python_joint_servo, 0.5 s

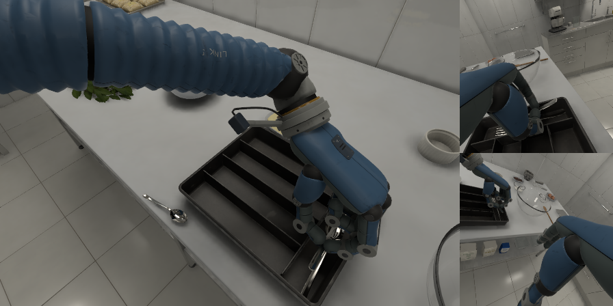R joints 144 3 48 114 91 46 -76, 598 42 238, 0 0 -100, 100 0 0, 154, tips 26 -17 196, 37 167 199, 7 168 200, -22 168 194. L joints 96 9 -26 32 -99 69 101, 908 313 67, -8 -34 -94, -77 62 -16, 0, tips 30 -62 176, 33 -86 179, 11 -71 108, -18 -67 96. Torso joints 326. Camera 743 155 521, 0 65 -76, 100 -4 -3
right.servo_j([2.515, 0.051, 0.842, 1.981, 1.588, 0.809, -1.330])
right.gripper.move(0.154)
right.move_thumb(0.026, -0.017, 0.196)
right.move_index(0.037, 0.167, 0.199)
right.move_middle(0.007, 0.168, 0.200)
right.move_ring(-0.022, 0.168, 0.194)
left.servo_j([1.679, 0.156, -0.453, 0.560, -1.728, 1.203, 1.763])
left.gripper.move(0.000)
left.move_thumb(0.030, -0.062, 0.176)
left.move_index(0.033, -0.086, 0.179)
left.move_middle(0.011, -0.071, 0.108)
left.move_ring(-0.018, -0.067, 0.096)
torso.move(0.326)

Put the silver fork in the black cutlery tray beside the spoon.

right.servo_j([2.515, 0.051, 0.842, 1.981, 1.588, 0.809, -1.331])
left.servo_j([1.665, 0.157, -0.451, 0.552, -1.721, 1.193, 1.755])
left.move_thumb(0.030, -0.063, 0.175)
left.move_index(0.034, -0.084, 0.178)
left.move_ring(-0.018, -0.066, 0.095)
